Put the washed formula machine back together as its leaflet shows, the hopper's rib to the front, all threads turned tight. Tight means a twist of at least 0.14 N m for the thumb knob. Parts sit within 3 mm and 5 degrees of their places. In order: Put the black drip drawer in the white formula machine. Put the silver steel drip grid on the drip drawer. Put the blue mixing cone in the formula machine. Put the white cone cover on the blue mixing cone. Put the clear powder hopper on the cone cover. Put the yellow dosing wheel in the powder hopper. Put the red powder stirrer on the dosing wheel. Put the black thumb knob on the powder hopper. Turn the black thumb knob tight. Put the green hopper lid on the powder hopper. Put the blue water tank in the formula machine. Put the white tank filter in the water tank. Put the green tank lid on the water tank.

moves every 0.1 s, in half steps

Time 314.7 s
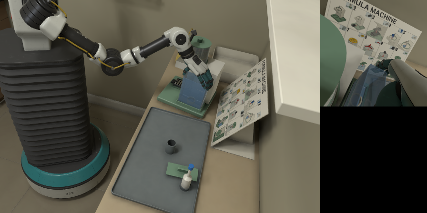C541 R560666491507599515585502447096t515482619i521614620m504614620r488614618l472606601e464653494

R497500514490500499500t498512503r502493503
R497500514493500500500
R497502511494500499500
R496504509r502492503
R495508508
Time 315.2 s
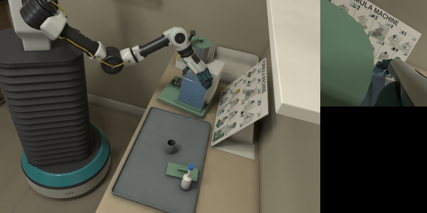C541 R560668494508599510584498446096t515482619i521613620m504614620r487613618l472606601e463654498

R496506505
R497506502
R497506502
R497504502
hold
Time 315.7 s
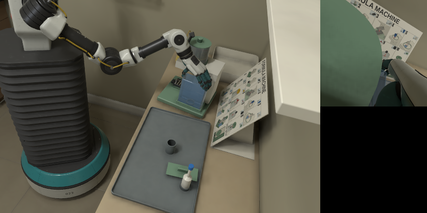C541 R560670494508599509584498446096t515482619i521614620m504614620r487613619l472606601e462655498

hold
R498496501500500500500
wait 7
Rt498511503i498491503
Rt499505502i499496502m500498501r501497501
Rt500499500i500501500m500501500r500501500
Rt500498499i500503498m500503498r500503498l500503498
Rt504496498i500504497m500505496r500503497l500504497
Rt500491494i500509493m500508493r501512491l500512490
Ri500507494m500505496r501508494
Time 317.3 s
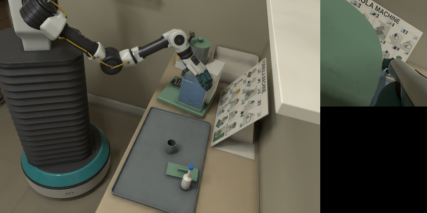C541 R560670494508599510584498446096t517476617i521619616m504620616r487619615l472611598e462655498

Rt497495496i500503497m500503498
Rt499499499l499503497
R497486502
R497472502498500501500
R497460499l500501499
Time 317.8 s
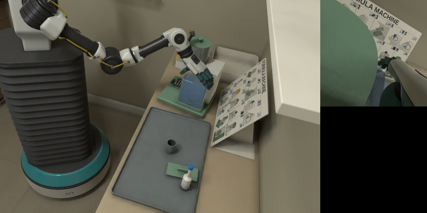C541 R560668494508599509584498446096t514471613i521622613m504623614r488624611l471618591e462654498

R496458493
R490466473503502501500
R483476447504504500500
R481484425506504499500
R484488413503506498500
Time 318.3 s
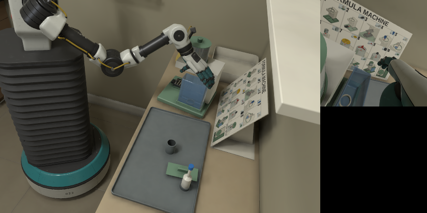C541 R558661484508599512583499445096t515471613i521622613m504623614r488624611l471619590e464654490

R489492418500506500500
R493498432497506499500
R494502449497504499500
R495504465
R496502482
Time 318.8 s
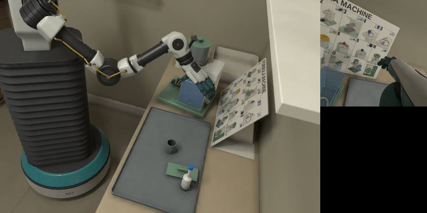C541 R556661467509599511581499441096t515471613i521622613m504623614r488624611l471619590e463655477

hold
hold
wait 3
R499496498
R501496497
hold
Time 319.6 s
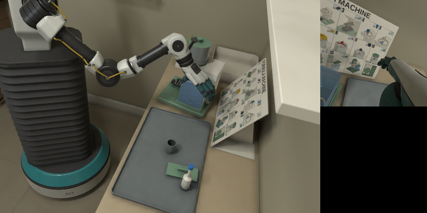C541 R556662466509599510581499441096t515471613i521622613m504623614r488624611l471619590e462655476

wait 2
Ri500499501
Rt501503502i501496504m500498502r500493503l500499501
Rt501508506i502491508m501493506r500464506l501483512
Rt499513508i502488508m502487509r501426484l505446513
Rt499514507i502487507m502486508r502429460l507425486
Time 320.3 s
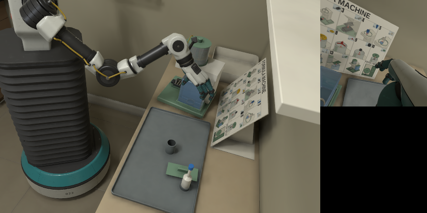C541 R556662466509599510581499441096t514481620i523612621m506613622r488564608l474581606e463655476

Rt501509504m501490505r502458454l506442459
Rt501505502r502489470l503475459
Rl501496480
Rr500500495l500500494
R497496495t500515501i500489501m500489500r500500498l500500497
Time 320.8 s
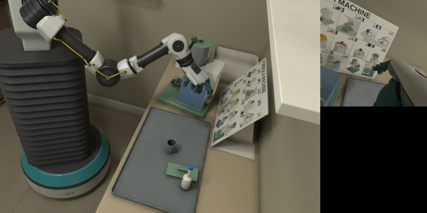C541 R556662466509599510581499441096t515489623i524606624m506606625r490540567l478538561e463655476

R493496481t500516501i500488501m500487500
R489496460500502500500t500514500i500487500m500488500
R486496440502504499500t500512500i500489500m500488500
R485496422502504496500t500515500i500488500m500488500
R482498407506506494500t500515500i500487500m500488500
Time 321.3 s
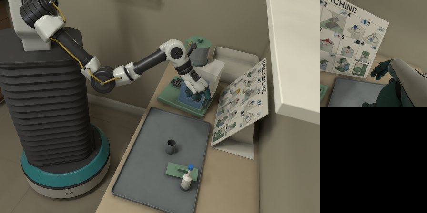C541 R554662451511599511579498439055t515514624i524584625m506584625r490540566l478539560e460655465

R480500399507508493500t500511500i500488500m500488500
R478500396508510495500t500502500i500490500m500489500
R479500398507510496500t500501500i500495500m500495500
R481498398505510497500t500498500i500499500
R484498399503508498500t500504500i500498500m500499500r500500499l501501499
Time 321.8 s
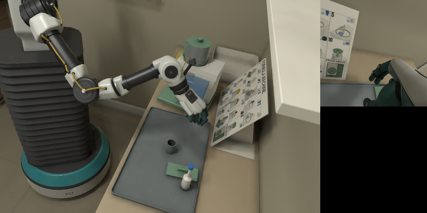C541 R550663424516597516574499433039t515520624i524573625m506574625r490540566l478539560e450650439

R486498398500508500500t500502500i500499500m500498500r500499500l501500500
R486502398498506504500t500506499i499496499m500497499r500500499l500500499
R489504399496506505500t500501500i500499500m500499500r500500501l500500501
R489506403495506503500i500501500
R489510410495506503500
